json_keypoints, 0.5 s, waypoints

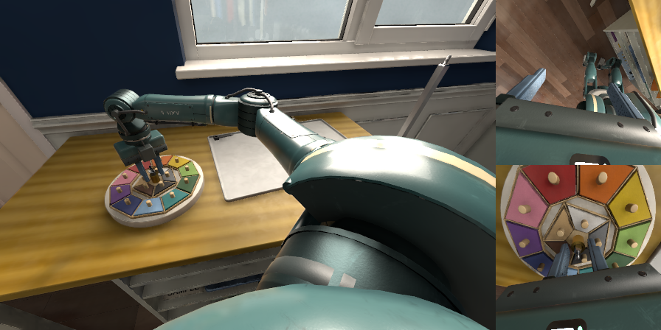R 559 -223 61, 0 0 -100, -17 -99 0, 33. L 277 311 423, 0 0 -100, 0 -100 0, 110. Base. Head -52 40. Camera 82 -67 445, 47 -60 -64, -79 -61 0
{"right": {"points": [558.2, -223.5, 181.2, 563.3, -197.3, 61.3, 554.3, -249.4, 61.1]}, "left": {"points": [276.6, 311.4, 543.4, 276.6, 246.4, 423.4, 276.6, 376.4, 423.4]}, "base": [0.0, 0.0, 0.000], "head": [-0.909, 0.699]}

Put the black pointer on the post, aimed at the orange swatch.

{"right": {"points": [557.8, -223.1, 239.4, 562.8, -196.9, 119.4, 553.8, -249.0, 119.3]}, "left": {"points": [276.4, 311.5, 543.4, 276.5, 246.5, 423.4, 276.4, 376.5, 423.4]}, "base": [-0.1, -0.1, 0.000]}
